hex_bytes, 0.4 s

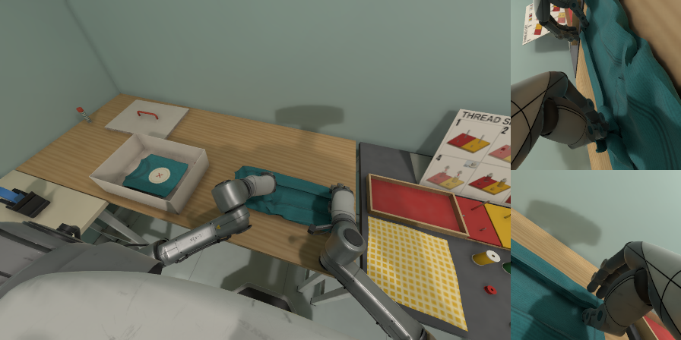R 285 626 357, 18 82 54, 25 -57 78, 24, tips 15 31 134, 25 71 135, 7 71 135, -11 71 132. L 28 607 422, -3 64 76, -100 0 -3, 0, tips 18 -48 134, 26 -55 136, 3 -54 135, -11 -51 131. Base. Head 18 52. Camera 655, 0 79 62, 100 0 0

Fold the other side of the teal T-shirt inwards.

8007E77A6800800800C2A8008008008057F480280080080080080080081C8157DB800800800FFF800800800800800800800800800800800800800800800800800
